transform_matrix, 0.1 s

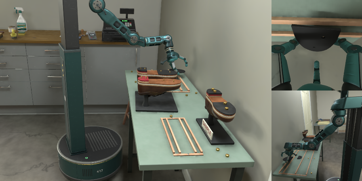R 667 -193 73, 54 -17 -82, 65 71 28, 99, tips 0 -60 153, 50 29 152, -48 28 152. Base. Camera -408 -1746 657, 38 84 -39, 91 -40 3
matrix: -0.531 0.650 0.543 0.667 0.688 0.705 -0.171 -0.193 -0.494 0.282 -0.822 0.073; gripper: 0.099; thumb: 0.000 -0.060 0.153; index: 0.050 0.029 0.152; middle: -0.048 0.028 0.152
base: 0.000 0.000 0.000

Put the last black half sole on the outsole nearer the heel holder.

matrix: -0.531 0.651 0.543 0.665 0.688 0.705 -0.172 -0.196 -0.495 0.282 -0.822 0.080; gripper: 0.097; thumb: 0.000 -0.060 0.152; index: 0.049 0.028 0.152; middle: -0.047 0.028 0.152
